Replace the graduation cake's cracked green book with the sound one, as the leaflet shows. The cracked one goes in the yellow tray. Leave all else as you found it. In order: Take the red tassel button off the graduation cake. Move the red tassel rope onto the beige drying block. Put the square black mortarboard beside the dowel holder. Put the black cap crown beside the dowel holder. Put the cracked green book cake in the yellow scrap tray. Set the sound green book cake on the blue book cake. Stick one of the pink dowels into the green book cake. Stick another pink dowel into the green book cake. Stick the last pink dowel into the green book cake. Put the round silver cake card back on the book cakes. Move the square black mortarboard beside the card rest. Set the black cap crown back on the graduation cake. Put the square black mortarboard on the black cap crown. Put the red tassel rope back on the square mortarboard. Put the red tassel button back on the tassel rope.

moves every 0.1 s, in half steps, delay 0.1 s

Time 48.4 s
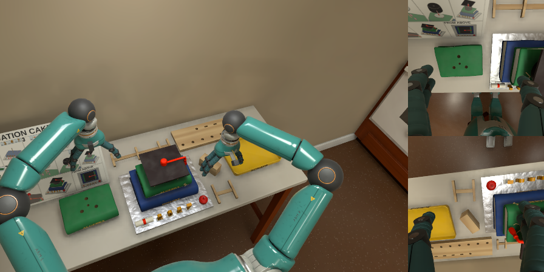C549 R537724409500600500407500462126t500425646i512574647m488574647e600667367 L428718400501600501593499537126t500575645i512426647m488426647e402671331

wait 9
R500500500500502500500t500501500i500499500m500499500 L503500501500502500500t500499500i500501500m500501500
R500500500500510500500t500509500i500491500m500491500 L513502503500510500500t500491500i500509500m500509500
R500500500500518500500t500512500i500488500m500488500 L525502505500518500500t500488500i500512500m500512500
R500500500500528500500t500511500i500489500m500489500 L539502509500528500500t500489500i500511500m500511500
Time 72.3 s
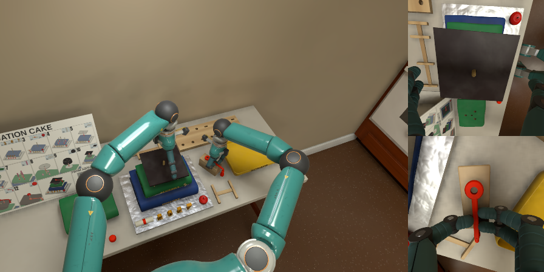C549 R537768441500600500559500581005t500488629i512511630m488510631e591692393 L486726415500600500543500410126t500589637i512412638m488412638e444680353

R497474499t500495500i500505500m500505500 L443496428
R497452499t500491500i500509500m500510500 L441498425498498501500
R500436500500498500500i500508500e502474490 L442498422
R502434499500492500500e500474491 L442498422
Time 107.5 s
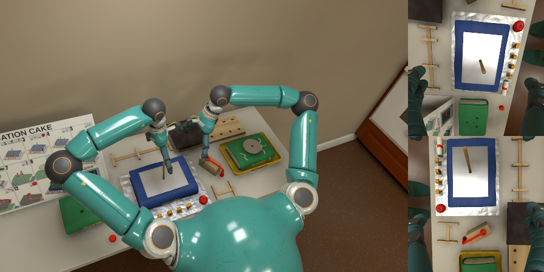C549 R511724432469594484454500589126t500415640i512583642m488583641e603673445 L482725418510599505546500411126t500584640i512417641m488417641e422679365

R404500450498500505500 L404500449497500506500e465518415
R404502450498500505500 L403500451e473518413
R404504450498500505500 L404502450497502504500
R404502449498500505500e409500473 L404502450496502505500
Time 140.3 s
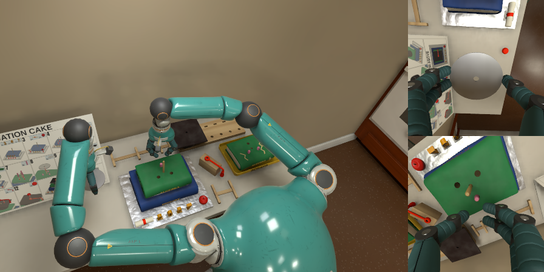C549 R482729423501600500400501499021t500480645i512519647m488518646e555681434 L428722384499600500543501410078t500550646i512454647m488454647e442689316

R576506537500504500500m500501500
R592524547500504500500e585494586
R594530546500504500500e590498577
R593532544e589504567
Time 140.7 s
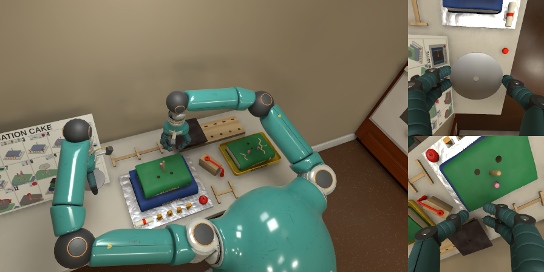C549 R494727429500600501400500501021t500480645i512519647m488518646e568678448 L428722384499600500543501410078t500550646i512454647m488454647e442689316

R593532544499504498500e591508559
R593530544
R593530544499504498500
R591530545
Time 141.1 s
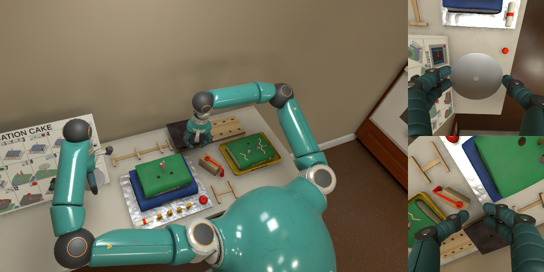C549 R514734439500600501400500504021t500480645i512519647m488519646e588680462 L428722384499600500543501410078t500550646i512454647m488454647e442689316

R591530545500504500500e596514529
R593530544e599512521
R593530544499504498500e598516515
R592530547499504498500e594518508
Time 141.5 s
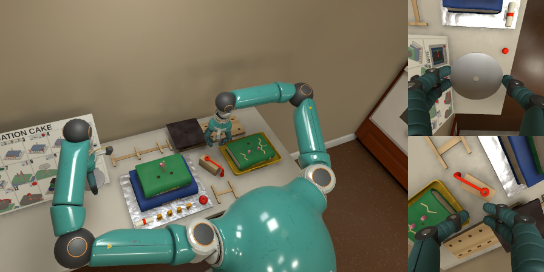C549 R537742450500600501400500507021t500480645i512519647m488519646e610683469 L428722384499600500543501410078t500550646i512454647m488454647e442689316

R592530547499504498500e598520501
R591530545e598520494
R590530543500502500500e595520487
R585526542500504500500e586512480
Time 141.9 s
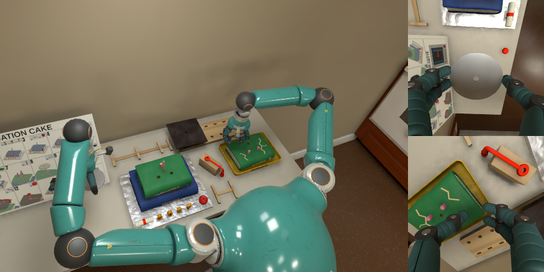C549 R558748461500600501400500510021t500480645i512519647m488519646e632688469 L428722384499600500543500410078t500550646i512454647m488454647e442689316

R576524537
R559520528499502498500
R540514520
R519506510
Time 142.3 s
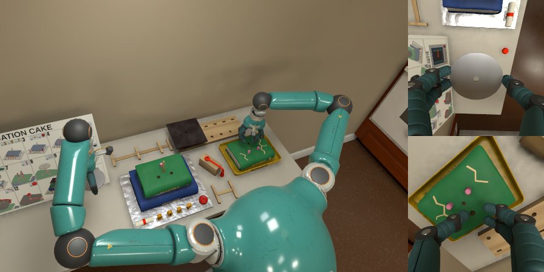C549 R573753468500600500401500512021t500480645i512519647m488519646e649690465 L428722384499600500543501410078t500550646i512454647m488454647e442689316

hold
hold
hold
hold
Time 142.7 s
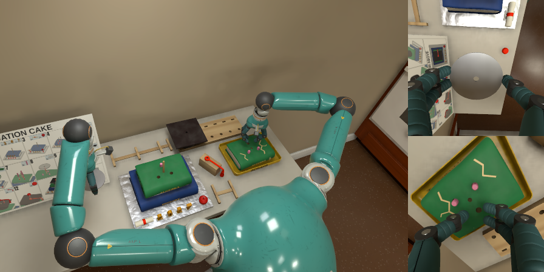C549 R577755470500600500401500512021t500480645i512519647m488519646e651691464 L428722384499600500543501410078t500550646i512454647m488454647e442689316

R498512483
R496526466
R497532463
R496532471
